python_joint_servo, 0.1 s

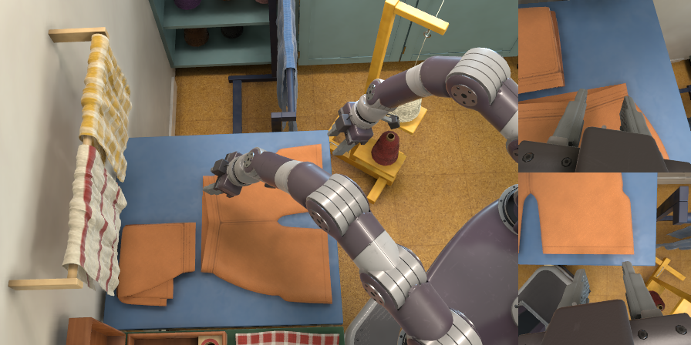R joints -1 30 26 95 56 21 -102, 516 -115 928, 27 30 -91, 79 -62 3, 44. L joints -8 63 -11 84 120 -21 -97, 683 170 943, 55 23 -80, 37 -93 -1, 44. Torso joints 731. Base. Camera 191 477 2246, 29 -28 -91, -76 -65 -5
right.servo_j([-0.018, 0.520, 0.456, 1.653, 0.970, 0.369, -1.788])
right.gripper.move(0.044)
left.servo_j([-0.140, 1.105, -0.189, 1.461, 2.099, -0.361, -1.700])
left.gripper.move(0.044)
torso.move(0.731)
base.move(0.000, 0.000, 0.000)

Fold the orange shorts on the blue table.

right.servo_j([-0.006, 0.557, 0.553, 1.526, 1.164, 0.372, -1.920])
left.servo_j([-0.152, 1.236, -0.212, 1.285, 2.266, -0.429, -1.837])
